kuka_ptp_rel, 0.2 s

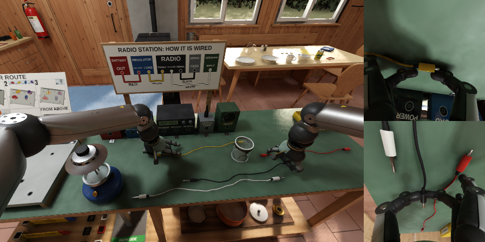R joints 108 67 -126 98 -70 -11 105, 511 -509 24, 13 -23 -96, 96 26 7, 7, tips 0 -15 128, 23 77 145, 0 10 130, -23 78 145. L joints 88 19 -104 83 -63 -14 63, 640 59 3, 31 -8 -95, 0 100 -8, 23, tips 0 21 128, 23 -99 132, 0 -20 131, -23 -101 131. Torso joints 698. Base. Camera 141 -10 614, 77 -7 -64, -9 -100 0

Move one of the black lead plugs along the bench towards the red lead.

R: PTP_REL {A1 -2.25, A2 -1.38, A3 0.14, A4 -2.83, A5 1.59, A6 0.49, A7 1.07}
R: GRIP(0.0)
L: PTP_REL {A1 0.21, A2 0.03, A3 0.11, A4 0.10, A5 -0.23, A6 0.14, A7 0.09}
L: GRIP(24.8)
SET_torso({t1 -2.4})
